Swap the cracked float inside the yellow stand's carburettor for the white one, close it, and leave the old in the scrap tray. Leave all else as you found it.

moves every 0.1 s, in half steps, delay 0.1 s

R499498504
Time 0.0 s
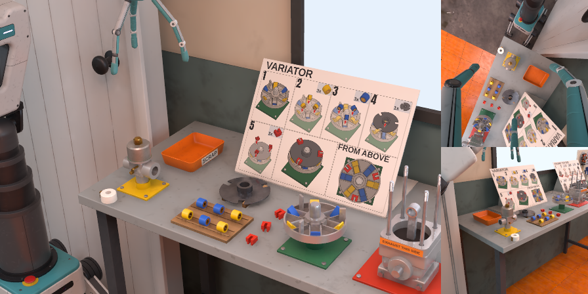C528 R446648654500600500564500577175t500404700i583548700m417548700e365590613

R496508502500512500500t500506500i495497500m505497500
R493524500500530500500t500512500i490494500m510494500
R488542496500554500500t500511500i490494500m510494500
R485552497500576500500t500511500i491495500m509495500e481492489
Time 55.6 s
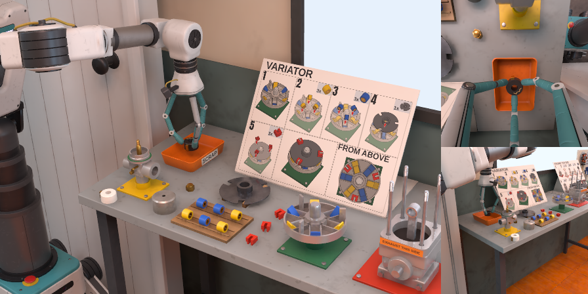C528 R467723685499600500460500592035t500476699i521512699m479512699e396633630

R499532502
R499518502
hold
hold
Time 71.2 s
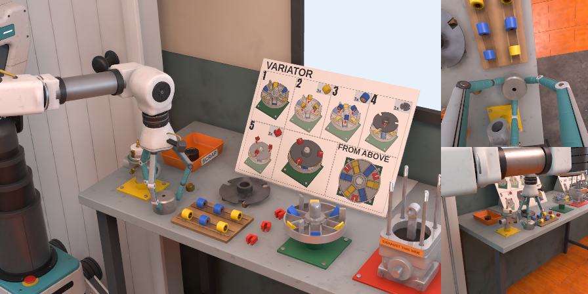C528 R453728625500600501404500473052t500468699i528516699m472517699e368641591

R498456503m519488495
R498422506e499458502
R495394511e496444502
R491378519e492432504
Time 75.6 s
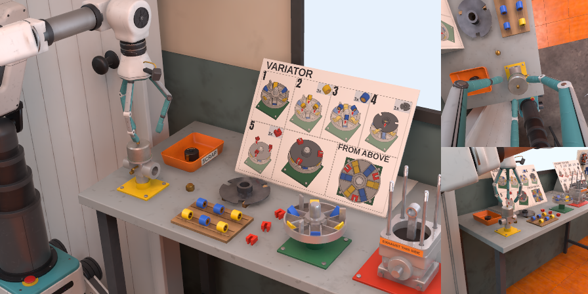C528 R445693649500600500402500482064t500462699i533519699m467520699e370620598

R601522487500538500500
R590542489498540499500e554526549
R570570492498540499500e546540538
R556590494498542499500e534550527
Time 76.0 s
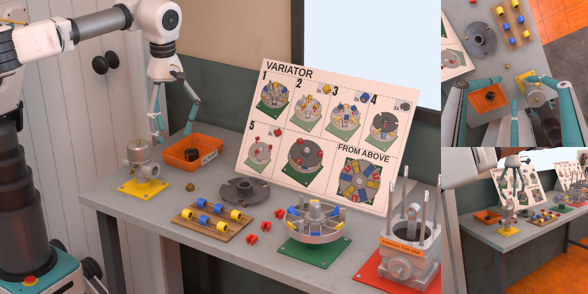C528 R461697646499600500400499504065t500461700i534519700m467519700e380624606

R537610497498542499500e527560517
R521618498500538497500e521564508
R509608501498530499500e512556504
R502586501498522499500e507546500
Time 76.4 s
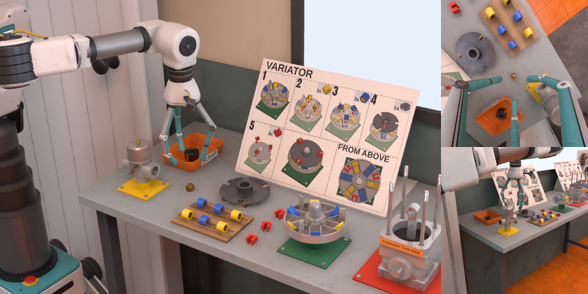C528 R467715645499600500403499526065t500461700i533519700m467519700e383633608

R500552503e503526502
Re502514501
hold
hold
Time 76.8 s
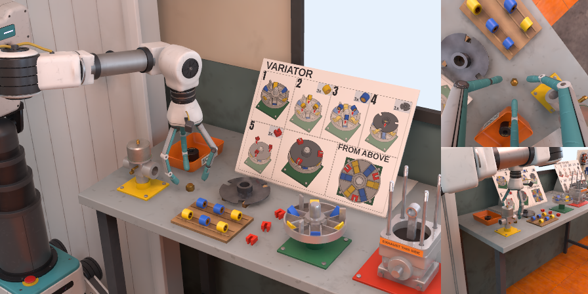C528 R467724645500600500406500533065t500461700i534519700m467519700e384636608

hold
hold
hold
R499514502500504500500t500506500i495497500m505497500
R499532502500506500500t500511500i490494500m510494500
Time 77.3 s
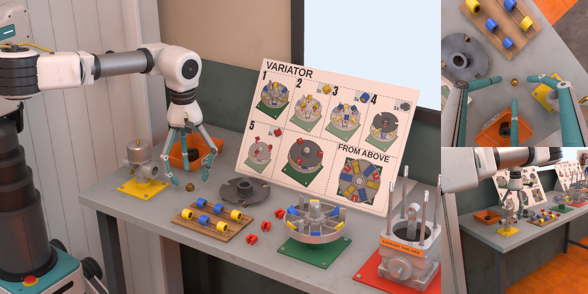C528 R467724645500600500406500533064t500462700i533519700m467519700e384636608

R499542502500506500500t500512500i489494500m511494500
R500538503t500503499i497498499m503498499
R500526503t500508498i490494497m510494497
Rt500501500i499500500m501499500
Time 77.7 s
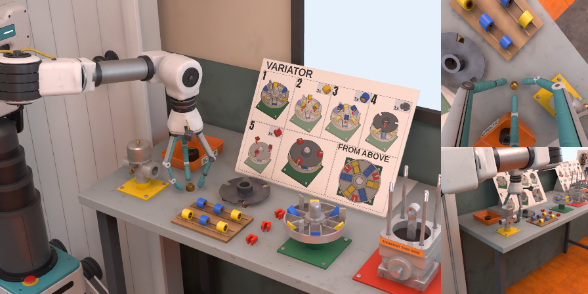C528 R467730645500600500407500536041t500473699i523513699m477513699e384640608

Rt500505500i493496499m507496499
Rt500499501i501501501m499501501
Rt500503499i496498499m504498499
Rt500500501i502501501m497501501
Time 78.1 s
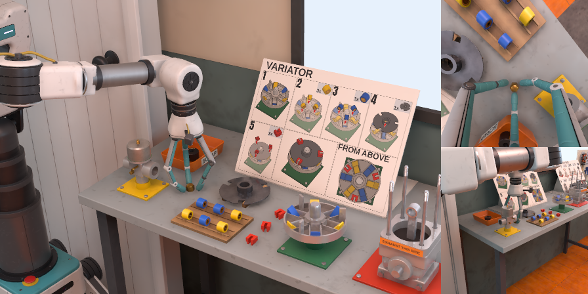C528 R467731645500600500407500536028t500478699i517510698m483510698e384641608

Ri502501501
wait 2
Rt500504499i498499500m502499500
Rt500506499i496497500m504498500
Rt500505500
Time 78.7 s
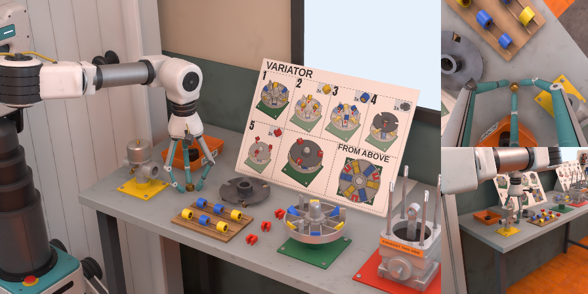C528 R467731645500600500407500536027t500481699i517510699m482510699e384641608

Rt500504500i496498500m504498500
Rt500504500i496498500m504498500
Rm504498500
Rt500504499i494496498m506497498
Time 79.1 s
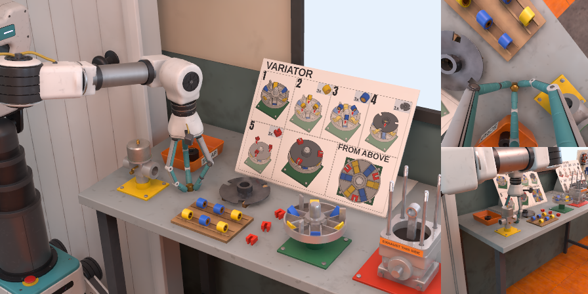C528 R467731645500600500407500536017t500486699i513508700m486508699e384641608

Rt500511496i485492494m514492494
Rt500518493i477487490m522487490
Rt500518493i477487490m522487490
R499494502i478487490
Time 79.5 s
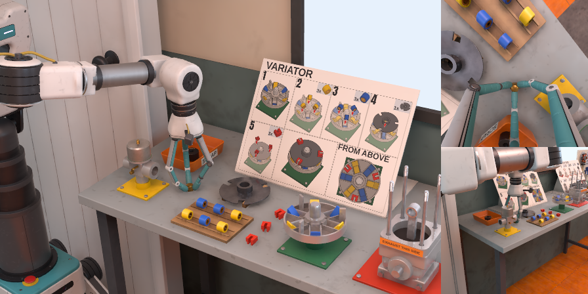C528 R467731645500600500407500536013t500488698i511507699m488507699e384641608

R499478502500498500500t500516494
R499456502500492500500t500513495i482489492m518489492
R495422504500478500500t500510497i485491494m515491494e492458497
R491394506500462500500e489448495
